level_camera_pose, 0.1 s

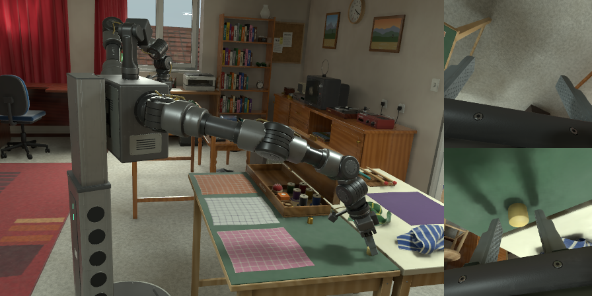R 515 614 1103, 43 90 -4, 9 0 100, 45. L -290 324 1962, 0 100 0, -51 0 86, 110. Base. Camera 642, 1 27 96, 100 -5 0
R629654526543590496509500600045 L427581740500600500449500586110 B500500500

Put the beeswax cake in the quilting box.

R629655526543590496509500600045
